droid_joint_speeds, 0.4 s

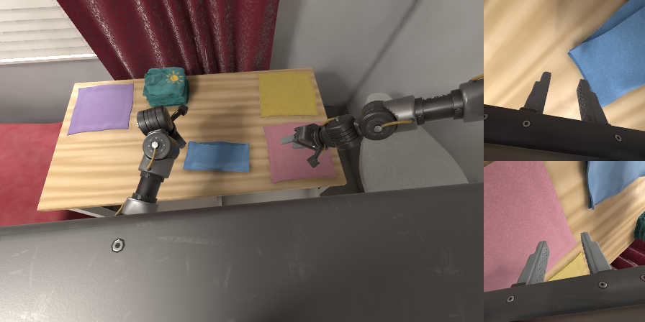R joints 73 49 -124 113 -10 -23 -38, 450 -208 959, 33 47 -82, 12 84 53, 46. L joints 12 2 -20 97 31 -94 -68, 516 193 928, 25 -2 -97, -81 -55 -19, 38. Torso joints 945. Base. Camera 109 -6 1617, 40 -4 -91, -9 -100 0

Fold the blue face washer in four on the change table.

[0.00, 0.00, 0.00, 0.00, 0.00, 0.00, 0.00, 0.58, -0.04, -0.11, 0.10, -0.03, 0.14, 0.08, 0.18, 0.65, 0.000, 0.000, 0.000, 0.000]
